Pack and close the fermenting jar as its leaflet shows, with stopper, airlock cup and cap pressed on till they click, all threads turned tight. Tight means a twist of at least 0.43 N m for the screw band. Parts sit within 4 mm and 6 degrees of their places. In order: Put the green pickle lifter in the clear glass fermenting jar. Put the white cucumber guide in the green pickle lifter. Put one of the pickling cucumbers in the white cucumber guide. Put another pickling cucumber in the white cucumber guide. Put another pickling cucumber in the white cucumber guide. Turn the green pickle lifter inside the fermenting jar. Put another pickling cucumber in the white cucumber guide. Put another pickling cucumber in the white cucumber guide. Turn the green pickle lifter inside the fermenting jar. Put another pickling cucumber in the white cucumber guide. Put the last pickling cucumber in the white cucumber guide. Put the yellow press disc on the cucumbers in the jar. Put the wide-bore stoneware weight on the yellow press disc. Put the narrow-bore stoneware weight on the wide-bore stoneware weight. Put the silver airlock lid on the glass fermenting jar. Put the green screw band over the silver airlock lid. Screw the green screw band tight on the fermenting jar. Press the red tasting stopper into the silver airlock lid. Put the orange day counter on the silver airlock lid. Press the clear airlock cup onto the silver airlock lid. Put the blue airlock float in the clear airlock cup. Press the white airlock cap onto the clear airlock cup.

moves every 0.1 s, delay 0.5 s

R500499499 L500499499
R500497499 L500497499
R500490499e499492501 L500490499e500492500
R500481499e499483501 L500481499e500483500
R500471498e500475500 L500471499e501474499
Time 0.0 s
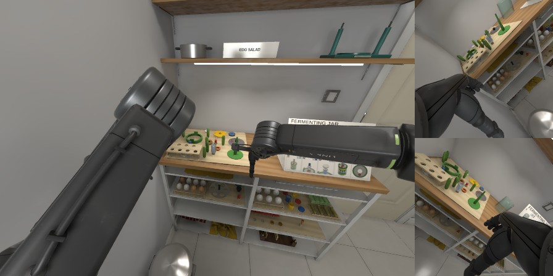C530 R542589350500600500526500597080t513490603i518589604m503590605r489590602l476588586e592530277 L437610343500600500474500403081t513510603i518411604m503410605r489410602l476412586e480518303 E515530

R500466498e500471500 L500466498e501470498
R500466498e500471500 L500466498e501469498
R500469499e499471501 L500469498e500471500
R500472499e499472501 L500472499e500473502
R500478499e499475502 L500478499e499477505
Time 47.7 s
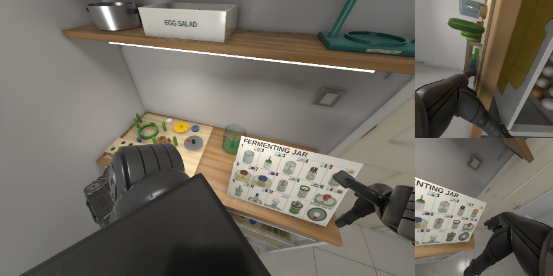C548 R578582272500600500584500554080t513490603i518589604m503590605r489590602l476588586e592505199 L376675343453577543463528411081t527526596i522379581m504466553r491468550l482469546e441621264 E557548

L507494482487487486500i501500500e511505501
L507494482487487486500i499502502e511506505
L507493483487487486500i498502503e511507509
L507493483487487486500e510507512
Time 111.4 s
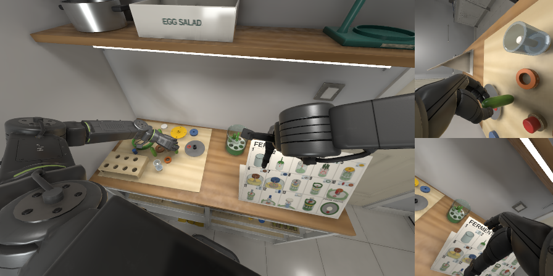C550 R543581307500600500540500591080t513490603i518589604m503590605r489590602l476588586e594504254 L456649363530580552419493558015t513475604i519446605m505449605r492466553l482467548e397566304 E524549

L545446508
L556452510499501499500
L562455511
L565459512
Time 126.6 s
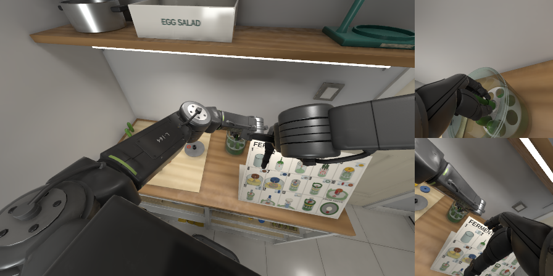C550 R543582307500600500540500591080t513490603i518589604m503590605r489590602l476588586e593503254 L541645374500600500544501410008t512471604i520450606m505451604r492464547l482465543e488569322 E524549

Lt501494498r500500501
Ll500500501
hold
Lt501491497i499507497m500502499
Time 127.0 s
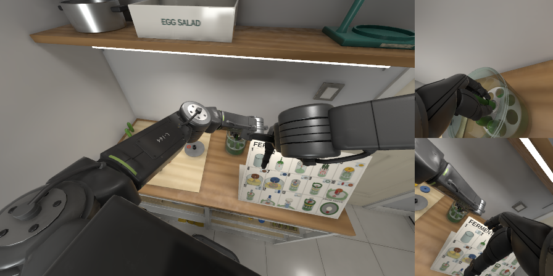C550 R543582307500600500540500591080t513490603i518589604m503590605r489590602l476588586e593503254 L541645374500600500544501410009t513471605i520449606m505450605r492464547l482465543e488569322 E524549

Lt501488496i499509497m499503499
Lt501486496m499504499r500500499l500500499
Lt501485495i498510496m500505498
Lt501493498i499505498m500502499
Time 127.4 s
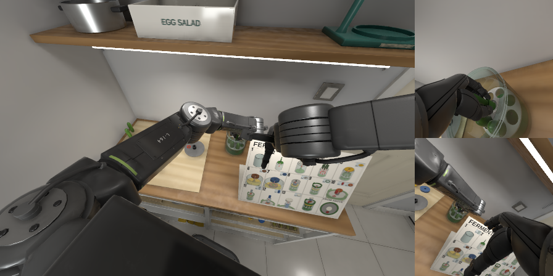C550 R543582307500600500540500591080t513490603i518589604m503590605r489590602l476588586e593503254 L541645374500600500544501410010t513472605i520449606m506450604r492464548l482465543e489570322 E524549

Lt500501500i499500500m501499500r500500501l500500501
Lt500502500i500499500m500498500r500500501
Lt500502500i500498500m500497500
Lt500502500i500498500m500497500
Lt500503500i500496500m500496500
Lt500504500i499495500m500496501r500500501l500500501
Lr500503503l501502503
Lm500498501r500502504l501501503
Lr500501502l501503503
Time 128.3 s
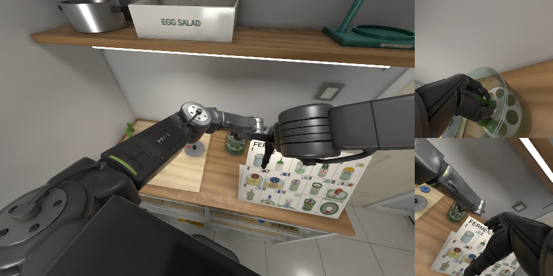C550 R543582307500600500540500591080t513490603i518589604m503590605r489590602l476588586e593503254 L541645374500600500544501410014t513474605i521447606m505448604r492464548l481465544e489570322 E524549

Lt500501500m500499500r500500502l501501503
Lr500500502
L499493499
L499482499r500500502l500500501
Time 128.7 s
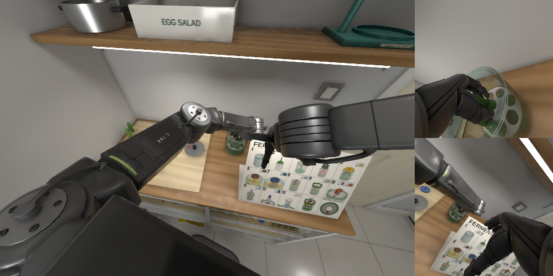C550 R543582307500600500540500591080t513490603i518589604m503590605r489590602l476588586e593503254 L541645374500600500544501410021t513478605i520443606m505444605r492466551l482466546e489570322 E524549

L499469499r500500502l500500501
L499457499e492470509
L498454499e494464508
L499458499e496466505
L499469499
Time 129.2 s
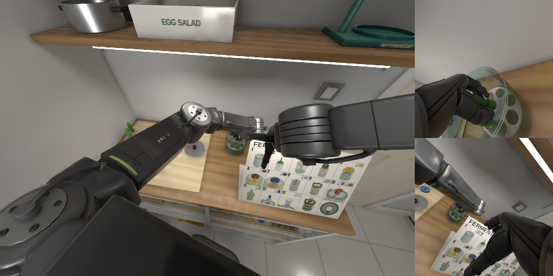C550 R543582307500600500540500591080t513490603i518589604m503590605r489590602l476588586e593503254 L541645374499600500544501410023t513478605i520443606m505443605r492466553l482467549e488569323 E524549

L499482499
L499491499
hold
hold
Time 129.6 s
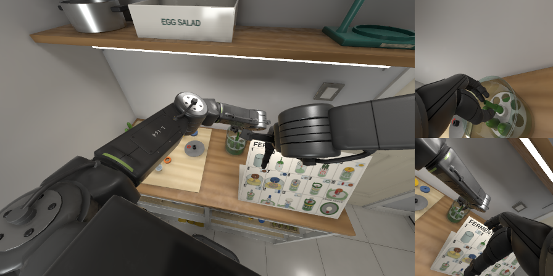C550 R543582307500600500540500591080t513490603i518589604m503590605r489590602l476588586e593503254 L541633374500600501543501410023t513478605i520443606m505443605r492466555l482467550e486559326 E524549

hold
L489500497499504501500t500503500i500497500m500497500
L478501496499509503500t500508500i500492500m500492500
L463502494498515505500i500493500m500492500
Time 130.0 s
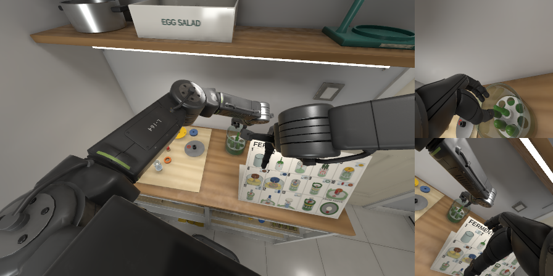C550 R543582307500600500540500591080t513490603i518589604m503590605r489590602l476588586e593503254 L541627374500600501544501410023t513478605i520443606m505443605r492466555l482467550e485556326 E524549

L453503493498519507500
L445504492497522509500e449484513
L442505491497524510500e447484510
L441504490497525510500e447484507
